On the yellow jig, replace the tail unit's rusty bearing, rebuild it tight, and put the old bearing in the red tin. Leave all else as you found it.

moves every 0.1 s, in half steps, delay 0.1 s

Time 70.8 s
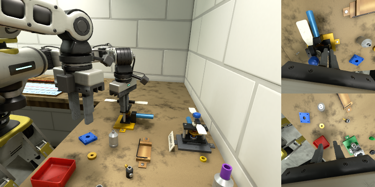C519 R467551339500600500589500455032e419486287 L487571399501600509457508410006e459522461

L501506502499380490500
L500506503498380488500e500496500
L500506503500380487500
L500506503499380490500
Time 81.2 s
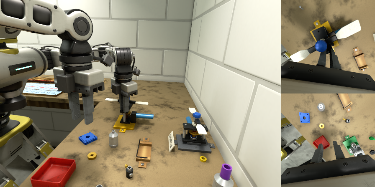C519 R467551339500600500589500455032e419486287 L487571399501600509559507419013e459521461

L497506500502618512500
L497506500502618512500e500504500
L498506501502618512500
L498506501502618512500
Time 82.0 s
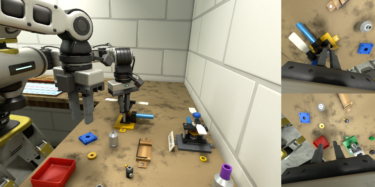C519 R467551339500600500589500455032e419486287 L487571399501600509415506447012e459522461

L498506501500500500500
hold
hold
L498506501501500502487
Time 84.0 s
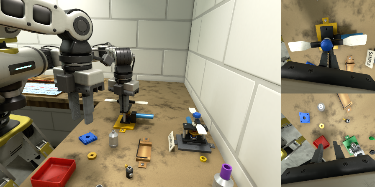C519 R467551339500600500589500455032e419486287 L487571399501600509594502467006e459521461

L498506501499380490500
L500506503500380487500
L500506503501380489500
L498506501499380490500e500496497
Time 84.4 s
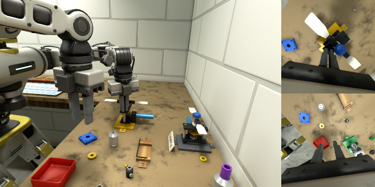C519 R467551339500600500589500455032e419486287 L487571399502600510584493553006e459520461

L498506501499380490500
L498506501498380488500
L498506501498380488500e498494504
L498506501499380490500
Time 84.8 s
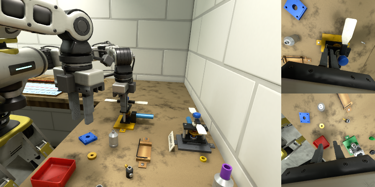C519 R467551339500600500589500455032e419486287 L487571399502600509510491599005e459519461

L498506501499380490500
L498506501499380490500
L498506501499380490500e498494501
L498506501499380490500
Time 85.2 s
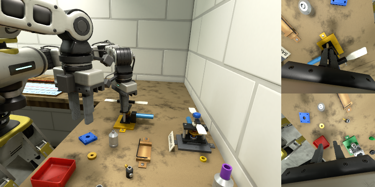C519 R467551339500600500589500455032e419486287 L487571399501600509429494570005e459518461

L498506501498380488500
L498506501499396490510e498494501
L498506501502476499507
L500506500501562507500
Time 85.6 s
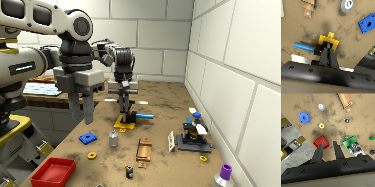C519 R467551339500600500589500455032e419486287 L487571399501600509400501502014e459516461

L501504502501602510500
L501504502502610512500e500502500
L500506500502612512500
L500506500502612512500
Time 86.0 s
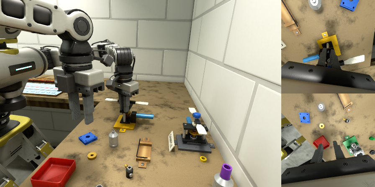C519 R467551339500600500589500455032e419486287 L487571399501600510429494570012e459517461

L498506501502610512500
L498506501502610512500e500504503
L497506500502612512500
L497506500502612512500
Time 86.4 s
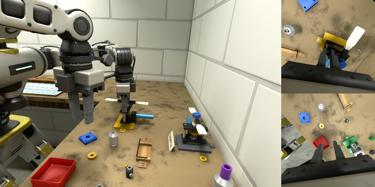C519 R467551339500600500589500455032e419486287 L487571399501600510505490599012e459518460

L497506500502610512500
L498506501502610512500e500506503
L498506501502612512500
L498506501502612512500
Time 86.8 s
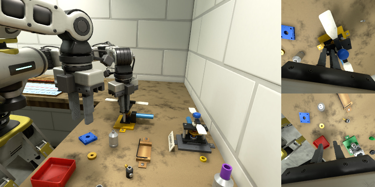C519 R467551339500600500589500455032e419486287 L487571399502600509579493561012e459519461

L498506501502610512500e500500500
L497506500502610512500
L498506501502612512500
L498506501502612512500
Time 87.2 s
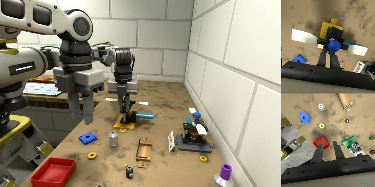C519 R467551339500600500589500455032e419486287 L487571399502600509598500482013e459520461

L498506501502610512500e500500500
L500506500502604512500
L500506500501566507500
hold
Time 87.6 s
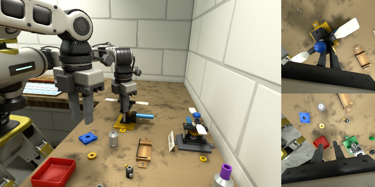C519 R467551339500600500589500455032e419486287 L487571399501600509557507418012e459520461

hold
hold
L497506500501500502488
hold
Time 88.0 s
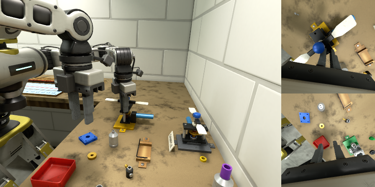C519 R467551339500600500589500455032e419486287 L487571399502600509554507416008e459521461

hold
hold
L498506501499474498500
L497506500496428495500
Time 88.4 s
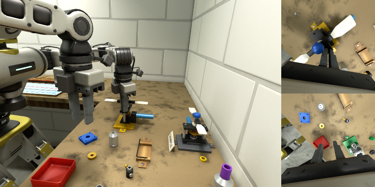C519 R467551339500600500589500455032e419486287 L487571399502600509555507417005e459521461

L497506500495398494500
L497506500495388494500e498498510
L499504498495386494500
L499504498495386494500
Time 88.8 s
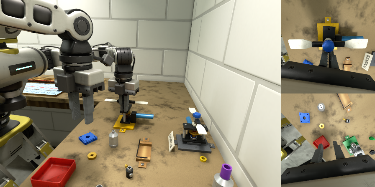C519 R467551339500600500589500455032e419486287 L487571399501600506597500476005e459521462

L499504498496386495500
L499504498495386497500e498498507
L500504500495386497500
L500504500497386497500
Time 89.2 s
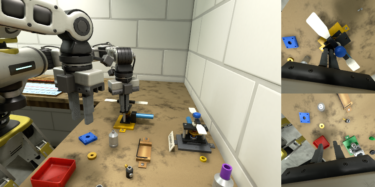C519 R467551339500600500589500455032e419486287 L487571399501600503582497557005e459520463

L500504500500386497500e498494501
L500502500500386497500
L500502500499386496500
L500502500499386496500
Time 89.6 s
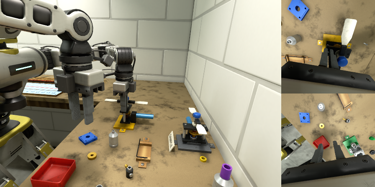C519 R467551339500600500589500455032e419486287 L487571399500600503511497599005e458519464

L500502500500386497500e498492501
L500500500500386497500
L500500500500386497500
L500500500499386496500e498492501
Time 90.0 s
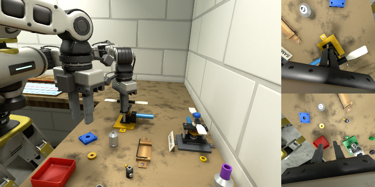C519 R467551339500600500589500455032e419486287 L487571399500600503432498573005e458518464

L500498500499388496500
L500498500500390497500
L498498501499414498500e498490501
L498498501499458498500
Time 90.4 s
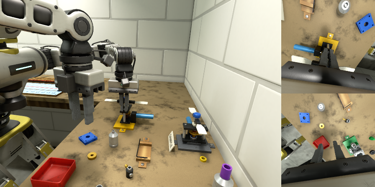C519 R467551339500600500589500455032e419486287 L487571399500600503400500499005e458517463

L498498501500490500500
L498500501
hold
L498502501
L498504501
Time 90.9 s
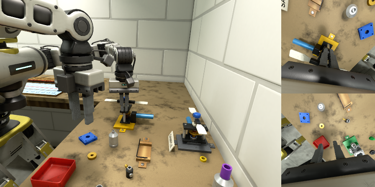C519 R467551339500600500589500455032e419486287 L487571399500600502401501488005e458516464

L498506501
hold
hold
L498502501508502501510
L498502501514508498507
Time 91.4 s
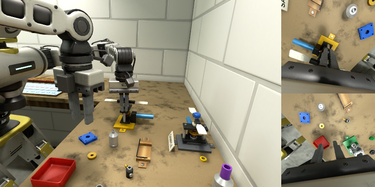C519 R467551339500600500589500455032e419486287 L487571399500600503401501488005e458516464

L500500500511548501500
L500502500504590507500
L500502500502608512500
L501502502502610512500e500504500
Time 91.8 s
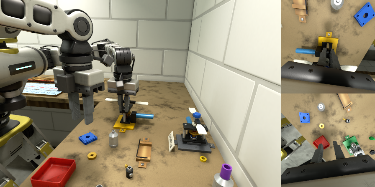C519 R467551339500600500589500455032e419486287 L487571399501600509406498533012e459516461

L500502500501610510500
L500502500501610510500
L500502500502612512500e500502500
L500502500502610512500
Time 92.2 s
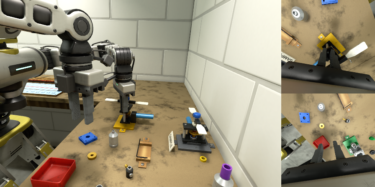C519 R467551339500600500589500455032e419486287 L487571399501600509463492592012e459518461

L500502500502610512500
L500502500501610510500
L500502500501610510500e500502503
L500502500502610512500
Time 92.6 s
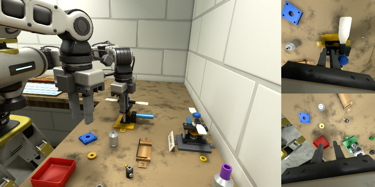C519 R467551339500600500589500455032e419486287 L487571399501600509545491589012e459519461

L500502500502612512500
L500502500501604510500
L498502501501564504500
hold
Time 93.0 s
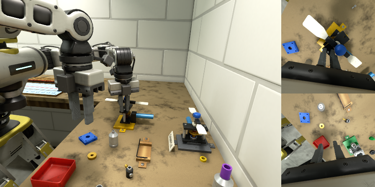C519 R467551339500600500589500455032e419486287 L487571399501600509595496532012e459520461

L500502500
hold
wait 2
L503500500500500500488
hold
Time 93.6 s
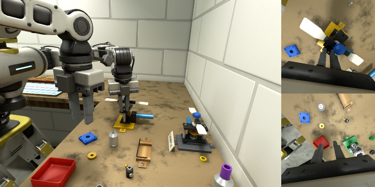C519 R467551339500600500589500455032e419486287 L487571399502600510596496528012e459520461

hold
hold
L500502500500492500500
L500502500497452497500e498494504
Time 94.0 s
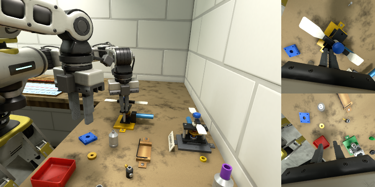C519 R467551339500600500589500455032e419486287 L487571399502600510596496528005e459520461

L500500500495410494500
L500500500492394494500
L500500500492390494500e498500513
L500500500493388495500
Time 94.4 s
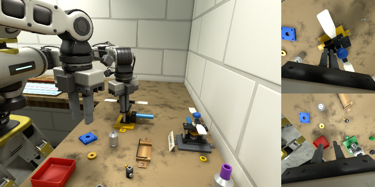C519 R467551339500600500589500455032e419486287 L487571399500600506567495575006e459520462

L500500500496388495500
L500500500497390497500e498494504
L501498502499390496500
L501498502500388497500
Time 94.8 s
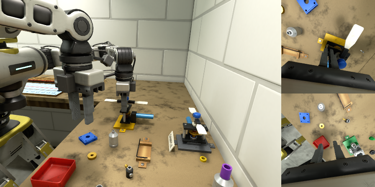C519 R467551339500600500589500455032e419486287 L487571399500600503488497599006e458519464

L501498502500388497500e499488498
L500496500500390497500
L500496500500390497500
L500494500499390496500
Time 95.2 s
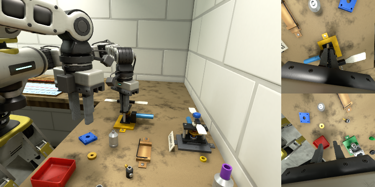C519 R467551339500600500589500455032e419486287 L487571399500600503418498557006e458517464

L500494500499396496500e497486503
L500496500500436497500
L500500500500478500500
hold
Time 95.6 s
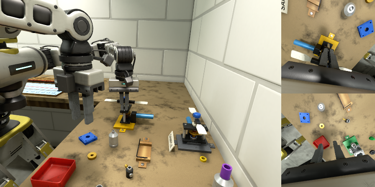C519 R467551339500600500589500455032e419486287 L487570399501600502400501491005e458515464

L500502500500500500500
L500498500
L500480500
L500458500
